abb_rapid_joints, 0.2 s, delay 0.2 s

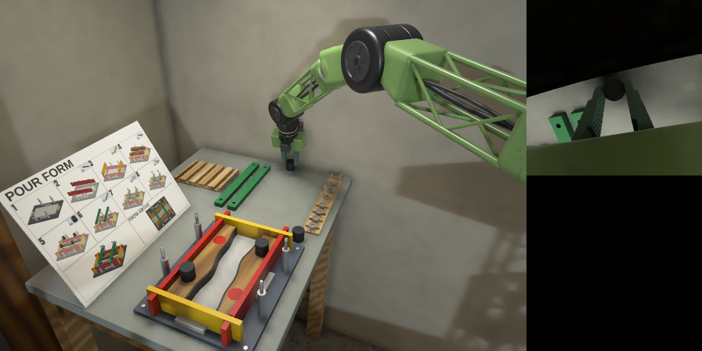R joints 16 78 48 -17 44 59, 1129 -360 24, 12 -25 -96, -90 -44 0, 32. Torso joints 862. Base. Camera 308 463 663, 66 -55 -51, -65 -76 0
MoveAbsJ [16.1,78.5,48.2,-17.0,43.6,58.9], vmax, fine, tool0;
g_MoveTo 32.2;
Set_torso [861.6];
Set_base [0.0,0.0,0.0];

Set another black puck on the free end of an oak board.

MoveAbsJ [15.4,75.5,52.4,-17.5,42.6,60.2], vmax, fine, tool0;
g_MoveTo 0.1;
Set_base [0.1,0.0,0.0];
